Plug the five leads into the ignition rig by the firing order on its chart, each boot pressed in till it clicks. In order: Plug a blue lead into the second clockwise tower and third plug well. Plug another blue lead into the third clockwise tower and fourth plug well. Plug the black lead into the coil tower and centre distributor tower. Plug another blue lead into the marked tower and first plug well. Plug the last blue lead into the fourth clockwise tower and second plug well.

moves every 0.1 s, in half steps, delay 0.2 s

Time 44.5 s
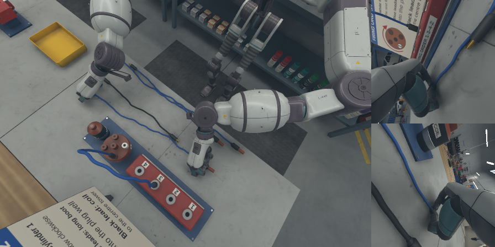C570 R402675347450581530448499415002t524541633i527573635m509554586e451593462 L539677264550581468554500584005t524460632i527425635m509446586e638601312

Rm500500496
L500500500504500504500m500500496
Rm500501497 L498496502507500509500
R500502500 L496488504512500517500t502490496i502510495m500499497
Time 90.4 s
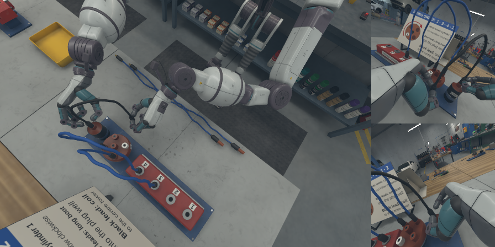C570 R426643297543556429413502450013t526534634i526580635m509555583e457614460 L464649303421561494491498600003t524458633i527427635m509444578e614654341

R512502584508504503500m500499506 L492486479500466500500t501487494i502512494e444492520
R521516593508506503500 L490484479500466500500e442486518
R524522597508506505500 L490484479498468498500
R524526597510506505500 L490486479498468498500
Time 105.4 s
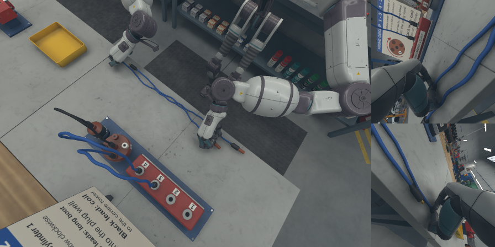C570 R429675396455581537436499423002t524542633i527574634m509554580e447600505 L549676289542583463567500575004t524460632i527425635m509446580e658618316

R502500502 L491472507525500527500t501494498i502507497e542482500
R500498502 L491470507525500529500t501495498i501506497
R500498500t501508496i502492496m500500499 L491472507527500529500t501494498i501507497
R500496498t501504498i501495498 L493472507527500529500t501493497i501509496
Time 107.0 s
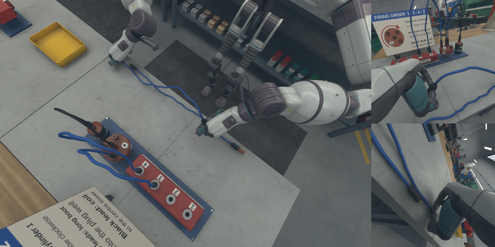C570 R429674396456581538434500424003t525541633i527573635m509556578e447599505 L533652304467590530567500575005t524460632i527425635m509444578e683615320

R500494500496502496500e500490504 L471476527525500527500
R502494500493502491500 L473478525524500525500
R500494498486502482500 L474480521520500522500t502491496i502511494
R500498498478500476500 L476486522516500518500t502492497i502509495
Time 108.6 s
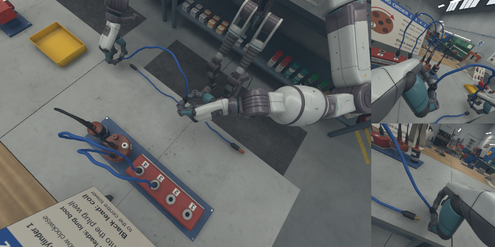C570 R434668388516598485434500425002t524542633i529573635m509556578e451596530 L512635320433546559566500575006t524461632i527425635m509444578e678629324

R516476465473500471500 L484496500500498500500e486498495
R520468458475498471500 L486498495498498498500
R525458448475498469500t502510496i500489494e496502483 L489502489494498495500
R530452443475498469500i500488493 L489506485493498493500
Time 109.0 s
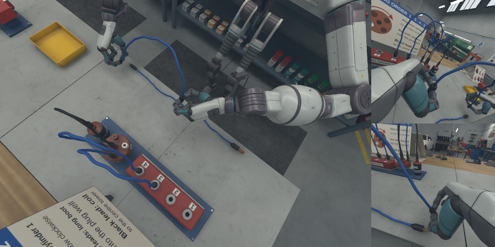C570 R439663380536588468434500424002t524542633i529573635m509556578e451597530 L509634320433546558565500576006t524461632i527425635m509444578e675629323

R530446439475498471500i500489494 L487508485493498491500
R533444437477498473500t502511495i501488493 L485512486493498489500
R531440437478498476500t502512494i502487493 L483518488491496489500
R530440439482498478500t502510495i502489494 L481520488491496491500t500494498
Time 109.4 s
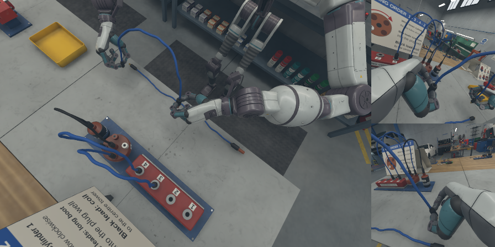C570 R446651367554571455436500423002t525542634i527573635m509556578e450599524 L506637317435552555564500576006t525461632i527425635m509444578e671629322

R525454454486500484500t501509496i502490495 L485520492495498493500t500495499
R517470470491500489500t501505498i501494497 L490512495496500496500
R507486487i501493497 L496504498
R502494496i501494497 L498500500498498498500
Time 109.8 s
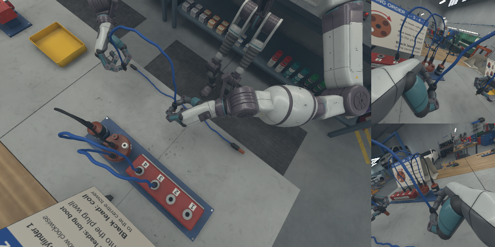C570 R451641357562560449436500423002t525542634i527573635m509556578e450602519 L503641315437558552563500577006t524461633i527425635m509444578e667629322

R500498500498500500500
Re500494502
hold
hold
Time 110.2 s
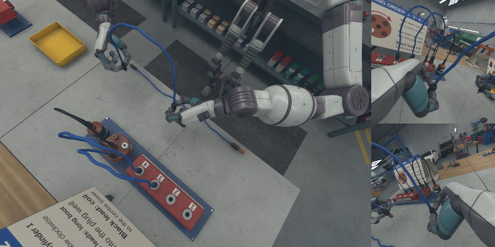C570 R452640356563558449437500423003t525541634i527573635m509556578e449602518 L503641315437559551563500578006t524461633i527425635m509444578e666629321

L502500500
R503500494500506500500 L504500496
R503500486500512500500 L509504491500498500500
R506500477500518500500 L514508485500496500500
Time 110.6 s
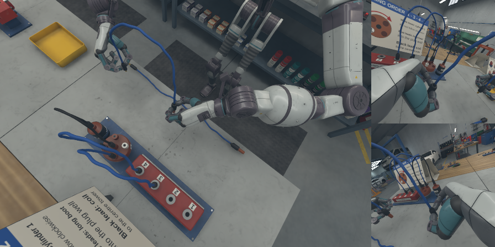C570 R452640355562558448436500424003t525541634i527573635m509556578e449601517 L503641315437559551563500578006t524461633i527425635m509444578e666629321

R511502471502520502500 L518508482500494500500
R515502467502524502500t500507497i501493496 L520510478500494500500
R514500463500526500500t500508497i501492496 L521510476500492500500
R512498461500530500500t500509496i501491495 L521512476500492500500
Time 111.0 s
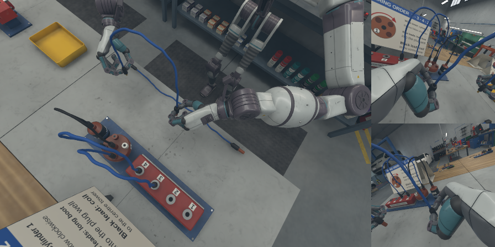C570 R453640350555559441427500432003t525541634i527573635m509556578e449599515 L506642312436559549560500580006t524461633i527425635m509444578e669629322

R512500457500532500500t501511495i502489494e510566461 L523512474502492500500
R513500451500536502500t501512495i502488494e511570449 L527514471502490498500
R515502447500538502500t501513494 L529514469500490498500e526494503
R517500447500538502500 L529514469500490500500e526494505
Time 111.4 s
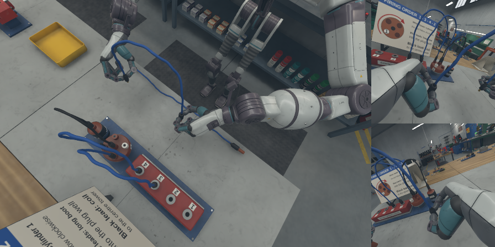C570 R455640341542559431414501449003t525541634i527573635m509556578e449607509 L510645306433559545555499583006t524461633i527425635m509444578e673629323

R517500449500538502500 L527514469500490500500
R517500447500538502500 L527514471500490500500
R515502447500538500500 L527516471500490500500
R515502447500538500500 L527514469500490500500
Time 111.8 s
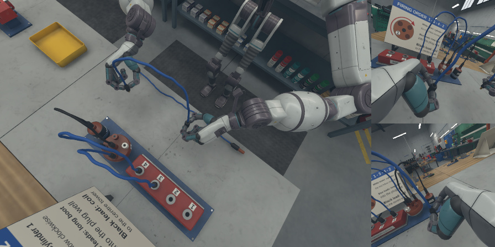C570 R457640330522559422404500473002t525541634i527573635m509556578e452619495 L516648299430559540549499587006t524461633i527425635m509444578e678629324

R518500446502538502500e529530394 L527516469502490498500
R518502446502538502500e533522391 L527514469502490498500
R518502446502538502500e539520389 L529514469500490500500
R518502446502538500500e546516388 L529514469500490500500
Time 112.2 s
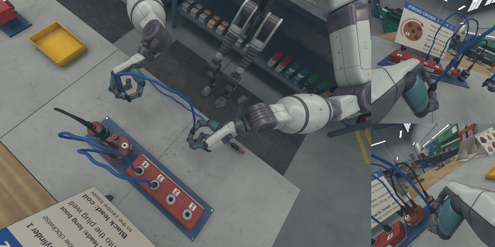C570 R460640319500558419400500500002t525541634i527573635m509556578e457627475 L522651292428559536543497590006t524461633i527425635m509444578e683629326

R518504446502540500500e550512386 L529516471500490498500
R518502446502540502500 L527512469500490500500
R518504446502538502500 L527516469500490500500
R518502444502538500500 L527514469500490500500
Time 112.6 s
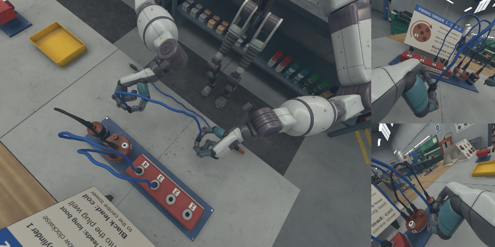C570 R462640306476558422405500530002t525541634i527573635m509556578e469631447 L529654285425559530535497594006t524461633i527425635m509444578e688629328

R518502444502538500500e572488389 L527514471500490498500
R518502444502538500500e575480391 L527514471500490498500
R516500445502536500500e579476395 L527514471500490500500
R515502449504536500500e584474402 L525514472500492500500
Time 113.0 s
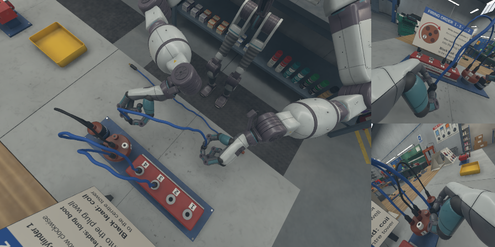C570 R464640296459558430414500551002t525541634i527573635m509556578e479630430 L534657279424560525529497596006t524461633i527425635m509444578e690629329

R512502461502528500500 L520510480502494500500
R511502473502518500500 L514506485500494500500
R503502488502510500500t501512494
L500500500
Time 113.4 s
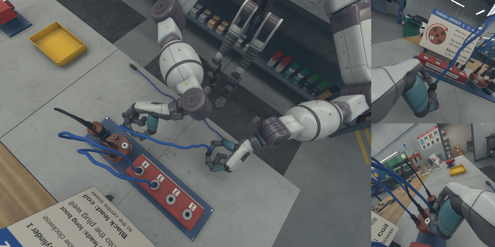C570 R466640287444559441427500569002t524541634i527573635m509556578e495625411 L538660273422559522524496597006t524461633i527425635m509444578e693629330

Rt501509496i502491495
Rt500505498i501494497 L500500500
hold
hold
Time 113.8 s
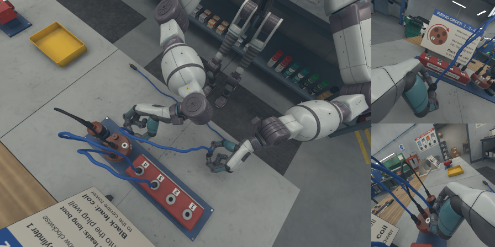C570 R466640286443559443429500571003t524541634i527573635m509556578e498624407 L539660273422559520523496597006t524461633i527425635m509444578e693630331

hold
hold
hold
hold
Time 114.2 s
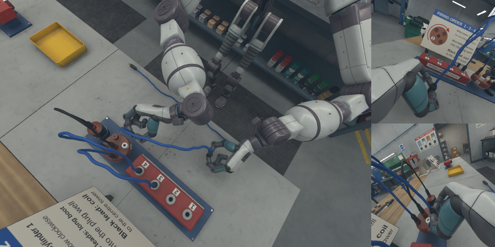C570 R467640286443559443429499571003t524541634i527573635m509556578e498624407 L539660273422559520523496597006t524461633i527425635m509444578e694630331

hold
R496502496
R489502491498500498500
R480504484
R472504479498500496500
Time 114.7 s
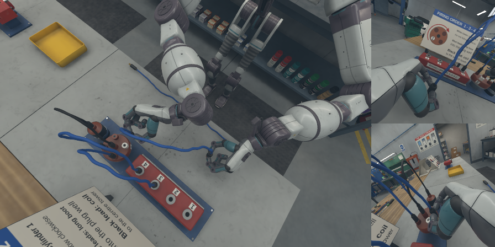C570 R466641286443559443429500571003t524541634i527573635m509556578e499624407 L539660273422559520523496597006t524461633i527425635m509444578e693630331

R468508475496500496500t501506497i501493496
R470508477496500496500t501507497i502492496
R480510482t501509496i502491495
R487510489498500498500t501510495i502490494
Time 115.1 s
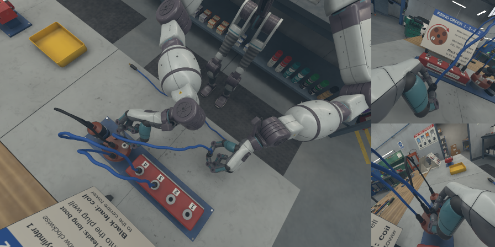C570 R460642281444560442429503571003t524541634i527573635m509556578e501622405 L539660273422560520523496597006t524461633i527425635m509444578e693630331

R494512495t502511495i502489494e500496498
R500512500t501507497i501492496
R500512502t501505498i501494497
R500514500
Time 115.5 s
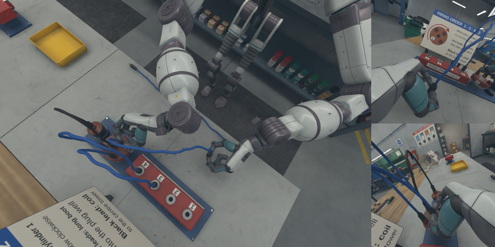C570 R458645279445560442429505571003t524541634i527572635m509556578e502621403 L539660273422559520523496597006t524461633i527425635m509444578e693630331

R500512500t500506498
R500512500t500508497i502492496
Rt500509496i502491495
Rt500510496i502490495
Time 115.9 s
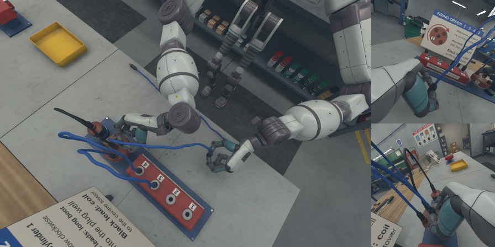C570 R458646279445560441429505571003t525541634i527572635m509556578e503621403 L539660273422559520523497597006t524461633i527425635m509444578e693630331

Rt500512495i501489494 Lt501494498i501505498
Rt500513494
hold
hold
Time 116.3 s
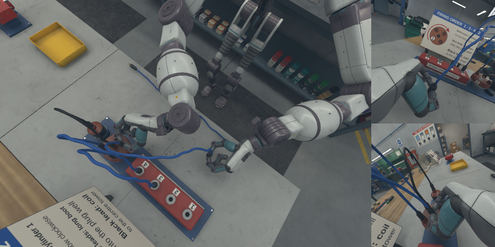C570 R458646279445560441429505571003t525541634i527572635m509556578e503622403 L539660273422559520523496597006t524461633i527425636m509444578e693630331

hold
hold
R500502500
R500500500
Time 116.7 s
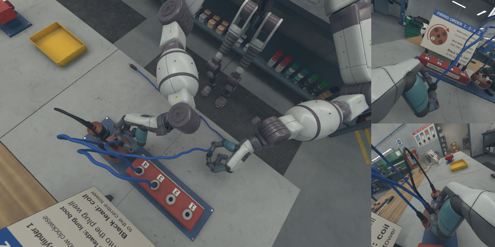C570 R458646279445560441429505571003t525541634i527572635m509556578e503622403 L539660273422559520523496597006t524461633i527425636m509444578e693630331

R498496500
R498492500
R496494500t501509496i502492496
R496500500t501506497i501495497
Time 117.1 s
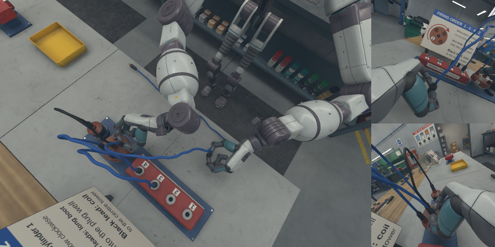C570 R458646279445560442429505571003t524541634i527572635m509556578e502621403 L539660273422559520523496597006t524461633i527425636m509444578e693630331

R498506500
R500510500
R500508500
R500506500
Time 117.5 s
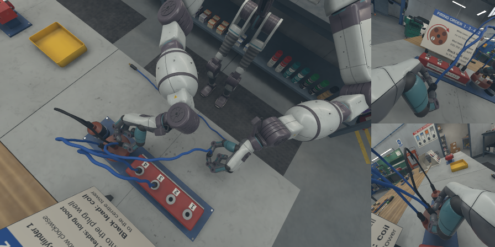C570 R457646279445560442429505571003t524541634i527572635m509556578e503621403 L539660273422559520523496597006t524461633i527425636m509444578e694630331

hold
hold
Rt500503499i500499501m500500501
Ri500498501m500500502
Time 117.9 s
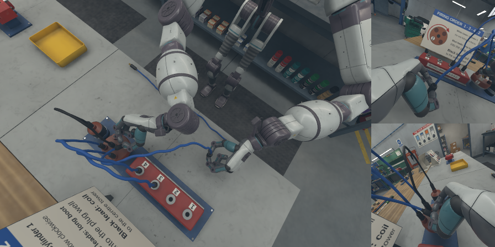C570 R457647279445560442429505571000t525547631i528567632m509556578e503622403 L539660273422560520523496597006t524461633i527425636m509444578e693630331

Rt500503499i500498500
R500504500t500504499i500496499m500499503
R500508500t501505499i501496499m500499503
Rt499498503i499502503m499499513
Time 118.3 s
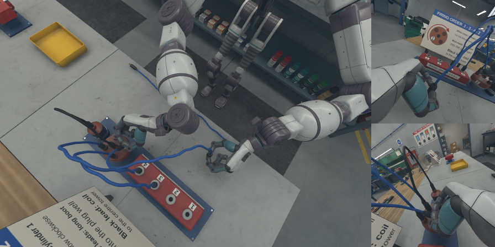C570 R457647279445560441429505571000t525549631i528566633m509555580e503622403 L539660273422559520523496597006t524461633i527425636m509444578e693630331

Rt500501502i500499502
Rt500502502
Rt501504499i501495498m500501501
Rt501510495i502489494m500500496
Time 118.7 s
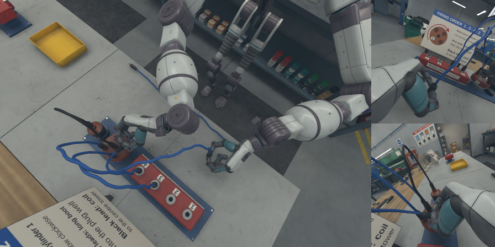C570 R457648279445560441429505571000t524549633i528566636m508554592e503622403 L539660273422559520523497597006t524461633i527425636m509444578e693630331

Rt500506496i501493496
Rt500501499i500498499m500500496
Rt500500499i500499499m500500496
Rm500500496
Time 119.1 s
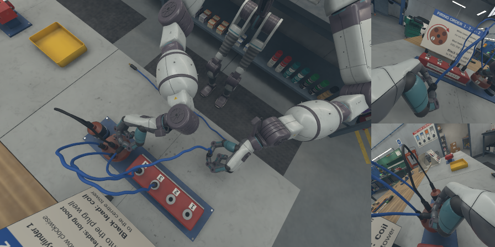C570 R457648279445560442429505571000t524550633i528565635m508554589e503622403 L539660273422559520523496597006t524461633i527425636m509444578e693630331

Ri500499499m500500496
Rm500500498
Rt500501500i500500499m501500500
Rt500497500i500504500m500500503
Rt500489502i499512501m500501504
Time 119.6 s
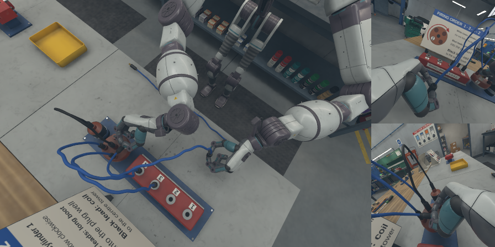C570 R457648279445560442429505571000t524549632i528566635m508554584e503622403 L539660273422559520523496597006t524461633i527425636m509444578e693630331

Rt500486501i498515501m500501505
Rt500487501i498512500m500500507
R500500500t500492500m500499505
Rt500498500
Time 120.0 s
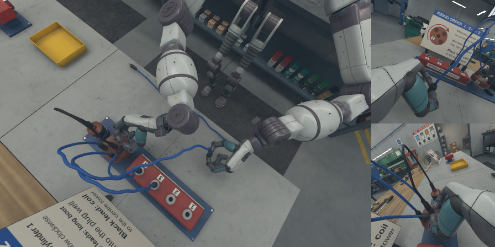C570 R457648279445560441429505571011t524536633i526580636m509555590e503622403 L539660273422559520523496597006t524461633i527425636m509444578e693630331

Rt500501500i500499500
Ri500499500
R500498500
hold
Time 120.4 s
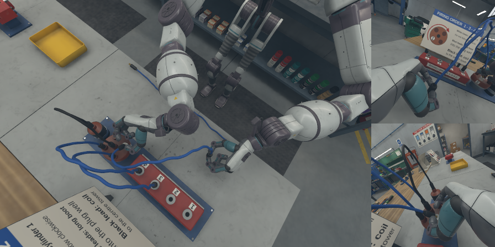C570 R457648279445560442429505571013t524535633i526581635m509554593e503622403 L539660273422559520523496597006t524461633i527425636m509444578e693630331

R500496502 L500500498
R502496502 L498498496
L495490485
R500498500 L494484475
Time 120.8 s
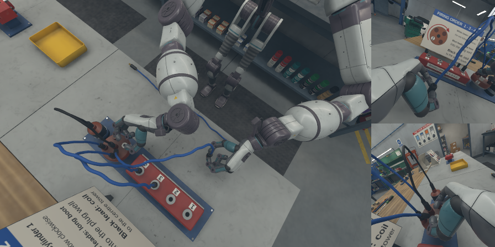C570 R457647279445560441429505571012t524535633i526581635m509554593e503622404 L539660272422559520523496597006t524461633i527425636m509444578e693630330

R500498500 L492478465
R500498500 L490476461
R500498502 L490472459
L490474457
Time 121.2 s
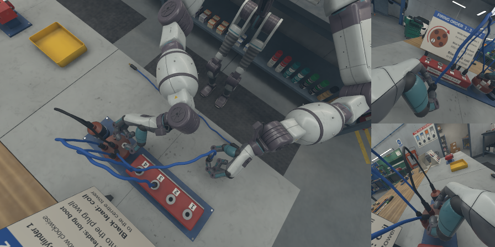C570 R458647279445560442429505571012t524535633i526581635m509554593e503622404 L537656266422559521523496597006t524461633i527425636m509444578e690628328

L490474457
L488474457502500500500
L484478456
L482482456
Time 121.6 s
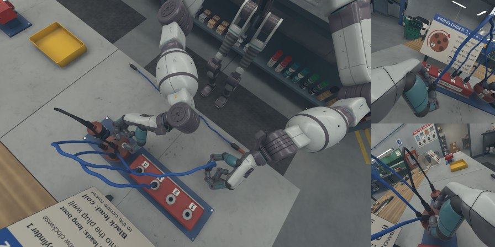C570 R457647280445560442429505571012t524535633i526581635m509554593e502622404 L535650257422559521523496597006t524461633i527425636m509444578e684626325

L482484456e465490484
L483484454t501495498e465490486
L481482454e461492486
L480484456e461494488
